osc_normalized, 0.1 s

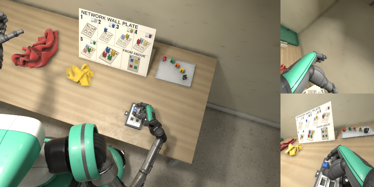R 272 -402 46, 40 71 -58, 88 -47 3, 14, tips 16 26 124, 15 68 125, 7 43 70, -10 40 64, -22 39 56. L 517 25 550, 64 -77 4, -77 -64 8, 96, tips 15 12 123, 21 -106 124, 4 -106 125, -13 -107 122, -28 -104 102. Base. Camera -124 -365 1339, 35 -5 -93, -15 -99 0

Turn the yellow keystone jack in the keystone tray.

[0.036, -0.056, 0.074, -0.026, 0.018, -0.083, 0.71, 0.000, 0.000, 0.000, 0.000, 0.000, 0.000, 0.000, 0.000, 0.000, 0.000, -0.002, 0.007, 0.000, -0.001, 0.006, 0.000, 0.000, 0.000, 0.000, 0.000, 0.000, -1.00, 0.000, 0.000, 0.000, 0.000, 0.000, 0.000, 0.000, 0.000, 0.000, 0.000, 0.000, 0.000, 0.000, 0.000, 0.000, 0.000, 0.000, 0.000]
